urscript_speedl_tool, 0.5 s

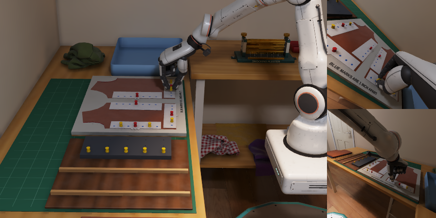R 38 730 1639, -4 99 13, -100 -4 0, 0, tips 22 52 176, 23 79 178, 9 64 89, -14 61 80, -31 59 72. Base. Camera 785, 0 46 89, 100 -1 0

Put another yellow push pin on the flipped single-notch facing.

speedl(in_tool([0.001, 0.000, 0.004, 0.00, 0.00, 0.00]), a=5)
rq_move(255)
set_thumb([0.000, 0.000, 0.000])
set_index([0.000, 0.000, 0.000])
set_middle([0.000, 0.000, 0.000])
set_ring([0.000, 0.000, 0.000])
set_little([0.000, 0.000, 0.000])
set_base([0.000, 0.000, 0.000])
